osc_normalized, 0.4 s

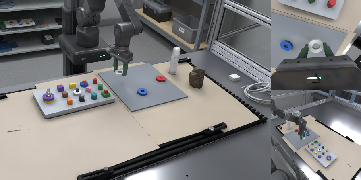R 564 -33 909, 0 1 -100, -94 -34 0, 51. Base. Camera 1816 -758 1732, -70 47 -54, 49 86 10

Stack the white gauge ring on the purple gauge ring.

[0.100, -0.721, 0.135, 0.000, 0.000, 0.000, 0.25, 0.000, 0.000, 0.000]
